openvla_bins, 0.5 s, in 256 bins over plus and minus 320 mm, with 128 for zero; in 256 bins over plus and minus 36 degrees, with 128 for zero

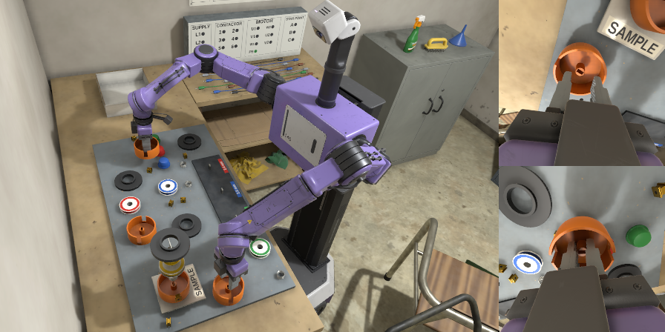R -391 -74 1467, -10 72 68, -24 -68 69, 17. L -59 326 1113, -9 72 69, -59 -59 54, 34. Base. Camera 1078, 9 -73 -68

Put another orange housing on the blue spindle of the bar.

182 134 126 132 102 103 0 128 129 128 128 128 128 92 128 128 128
